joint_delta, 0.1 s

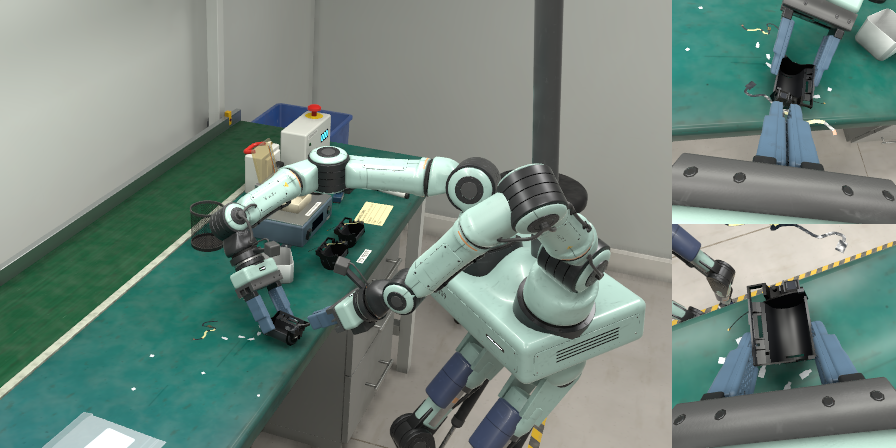R joints 40 71 75 74 132 -79 -99, 419 -112 792, -23 61 -76, 85 51 15, 55. L joints 16 30 26 127 124 17 -6, 374 -10 846, 43 -70 -58, -85 -53 0, 6. Torso joints 279. Camera 985 1323 1774, -39 -81 -44, -91 41 4

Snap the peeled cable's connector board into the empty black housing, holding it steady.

R465502482452508456517494 L500500500500500500500499
